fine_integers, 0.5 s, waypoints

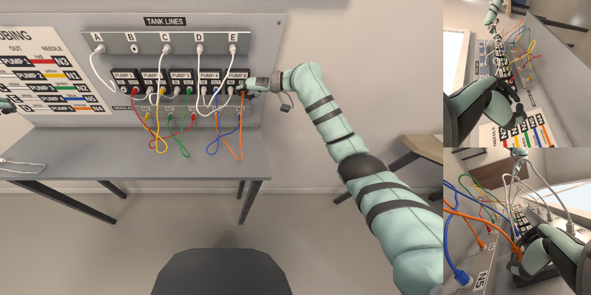R 633 -70 1071, 47 41 -78, 0 89 46, 4, tips 14 27 89, 16 49 92, 5 38 52. L 424 511 1153, 58 27 -77, -42 91 0, 0, tips 15 -31 90, 16 -48 92, 5 -37 62. Base. Head 0 43. Camera 140 2 1366, 64 0 -77, 0 -100 0
63289,-7037,107119,1527,25896,6379,365,1428,2725,8938,1551,4931,9222,530,3769,5210,42442,51107,115290,-5324,24027,1981,0,1499,-3078,9050,1574,-4840,9207,541,-3663,6240,0,0,0,2,7494

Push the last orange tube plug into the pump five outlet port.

64005,-7303,107387,1538,25885,6371,0,1505,3409,8643,1657,4175,8813,527,3772,5246,42382,51086,115316,-5322,24025,1981,0,1491,-3080,9057,1593,-4827,9183,541,-3661,6249,7,0,1,3,7492
